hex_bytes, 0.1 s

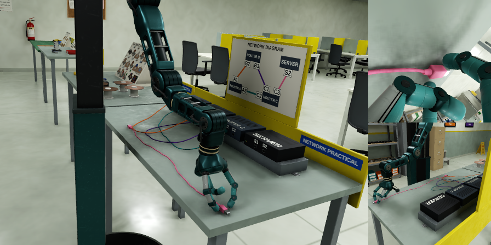R 140 498 801, 28 81 -52, 39 -59 -71, 40, tips 0 30 107, 24 14 153, -24 14 152. Base. Camera 1369, 2 30 95, 100 -7 0

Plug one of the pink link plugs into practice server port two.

7FE802804800800800CA38008008007DA7E58078267E3807800800800
